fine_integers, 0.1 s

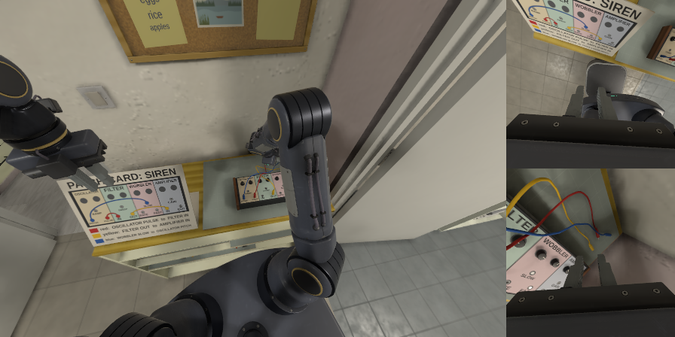R 507 -353 154, 22 -58 -79, 67 -49 55, 22. L 374 206 430, 0 0 -100, 0 -100 0, 22. Base. Camera 43 -29 745, 58 -24 -77, -39 -92 0
50718,-35258,15383,22618,10040,-400,2248,37439,20556,42998,-31383,29,-24,2165,0,0,0

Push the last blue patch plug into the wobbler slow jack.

51975,-37648,15193,21575,11625,-1299,2248,37423,20557,42999,-31376,28,-21,2164,-13,-11,-3
